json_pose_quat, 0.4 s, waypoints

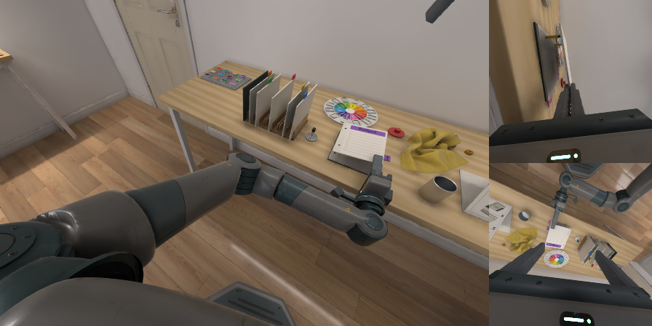R 555 -199 435, 27 18 -94, -3 98 18, 128. L 647 -249 58, 98 -20 0, 2 9 100, 3. Base. Head 19 49. Camera 129 23 510, 62 21 -76, 32 -95 0
{"right": {"position": [0.555, -0.199, 0.435], "rotation": [0.138, -0.003, 0.986, 0.093], "gripper": 0.128}, "left": {"position": [0.647, -0.249, 0.058], "rotation": [0.569, 0.528, 0.472, 0.418], "gripper": 0.003}, "base": [0.000, 0.000, 0.000], "head": [0.329, 0.854]}

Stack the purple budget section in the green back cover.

{"right": {"rotation": [0.138, -0.003, 0.986, 0.092]}, "left": {"position": [0.648, -0.247, 0.057], "rotation": [0.572, 0.527, 0.474, 0.413], "gripper": 0.000}, "base": [0.001, 0.000, 0.000]}
